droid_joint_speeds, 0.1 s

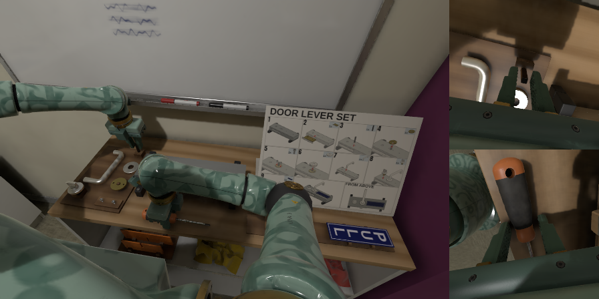R joints 69 16 -84 109 96 -114 38, 380 -2 17, 1 5 -100, 100 0 1, 41. L joints 101 31 -110 77 109 -76 71, 615 200 64, 15 0 -99, 1 -100 0, 20. Torso joints 254. Base. Camera 105 -202 584, 72 10 -69, 15 -99 1

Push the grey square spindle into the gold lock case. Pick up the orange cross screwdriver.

[0.00, 0.00, 0.00, 0.00, 0.00, 0.00, -0.01, 0.63, 0.00, -0.01, 0.00, -0.01, 0.00, 0.00, 0.00, 0.82, 0.000, 0.000, 0.000, 0.00]
